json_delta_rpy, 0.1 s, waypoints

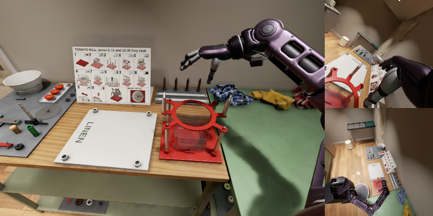R 524 -234 300, 18 37 -91, 40 82 41, 81, tips 12 -11 103, 18 89 104, 4 89 106, -10 90 102, -23 88 86. Base. Head -14 41. Camera 132 -25 531, 73 -18 -66, -24 -97 0

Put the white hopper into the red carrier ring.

{"arm": {"position": {"x": 0.1, "y": -0.2, "z": -0.2}, "rotation": {"roll": 0.6, "pitch": -0.3, "yaw": 0.0}, "thumb": {"thumb_x": 0.1, "thumb_y": 0.0, "thumb_z": 0.2}, "index": {"index_x": -0.1, "index_y": 0.0, "index_z": 0.2}, "middle": {"middle_x": -0.6, "middle_y": -0.2, "middle_z": 0.3}, "ring": {"ring_x": 0.1, "ring_y": 0.2, "ring_z": 0.2}, "little": {"little_x": 0.1, "little_y": 0.1, "little_z": -0.1}}, "base": {"forward": 46.8, "left": 55.6, "turn_left": 3.2}, "head": {"pan": 0.6, "tilt": -0.1}}
